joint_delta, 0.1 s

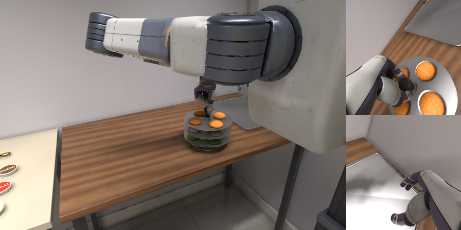R joints 101 39 -123 90 -109 89 -46, 590 -327 155, 0 0 -100, 17 -99 0, 66, tips 15 6 124, 24 87 126, 6 87 125, -10 40 66, -21 39 59. L joints 94 28 -112 127 41 -67 89, 432 10 153, 1 1 -100, -90 43 0, 15, tips 16 -26 124, 15 -67 125, 7 -44 71, -10 -40 63, -21 -40 56. Torso joints 737. Base. Camera -208 463 484, 83 -38 -42, -43 -90 -3

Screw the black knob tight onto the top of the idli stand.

R499499500497500499498501t500500500i500500500m500501500r500500500l500500499 L534548456471561719241486t502471489i506531488m500500498r500500498l501499498 B500500500
